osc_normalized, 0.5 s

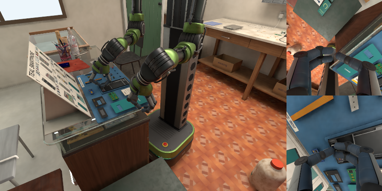R 524 -68 18, 15 -8 -98, -86 48 -17, 0, tips 0 -8 130, 12 8 131, -12 5 129. L 526 276 58, 0 0 -100, 40 -92 0, 4, tips 0 11 129, 12 -10 131, -12 -10 131. Base. Camera 862 657 501, -54 -60 -59, -73 69 -3

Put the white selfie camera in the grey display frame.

[-0.008, -0.003, -0.017, 0.034, -0.073, 0.061, 1.00, 0.000, 0.000, 0.000, 0.000, 0.000, 0.000, 0.000, 0.000, 0.000, 0.000, 0.000, 0.000, 0.000, 0.000, 0.000, 0.93, 0.000, 0.000, 0.000, 0.000, 0.000, 0.000, 0.000, 0.000, 0.000, 0.000, 0.000, 0.000]
